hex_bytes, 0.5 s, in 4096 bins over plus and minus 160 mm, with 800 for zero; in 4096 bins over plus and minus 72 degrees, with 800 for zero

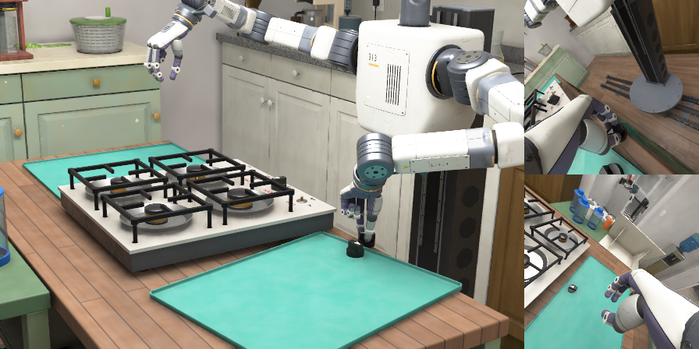R -244 363 2015, 0 100 0, -85 0 -52, 21, tips 15 28 124, 24 65 125, 6 65 125, -10 41 65, -21 39 60. L 226 601 1527, 0 100 0, 7 0 -100, 8, tips 15 -34 124, 24 -57 125, 6 -57 125, -9 -40 62, -21 -39 56. Base. Camera 628, 0 30 95, 100 -1 0

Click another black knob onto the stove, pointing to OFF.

800800800800800800C778008008008008008008008008008008008008008008008017FF7AA800800800FFF8008008008008008008008008008008037D77F77FE7EF800800800
